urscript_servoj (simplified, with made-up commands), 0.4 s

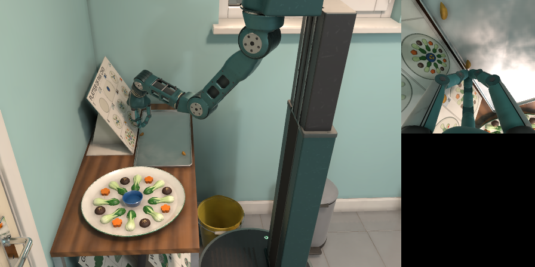R joints 33 29 75 -17 -68 -153, 504 -307 63, 0 0 -100, -53 85 0, 0, tips 0 -8 154, 7 4 154, -7 4 154. Torso joints 690. Base. Camera 300 1148 935, -3 -84 -54, -100 3 1
servoj([0.5687, 0.5064, 1.3164, -0.3015, -1.1923, -2.6756])
rq_move(255)
set_thumb([0.000, -0.008, 0.154])
set_index([0.007, 0.004, 0.154])
set_middle([-0.007, 0.004, 0.154])
set_torso([0.690])
set_base([0.000, 0.000, 0.0000])

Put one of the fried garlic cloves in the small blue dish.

servoj([0.5715, 0.4959, 1.2172, -0.3152, -1.0879, -2.6421])
set_thumb([0.000, -0.003, 0.151])
set_index([-0.001, 0.000, 0.150])
set_middle([-0.001, 0.000, 0.150])
set_base([0.000, 0.000, 0.0002])
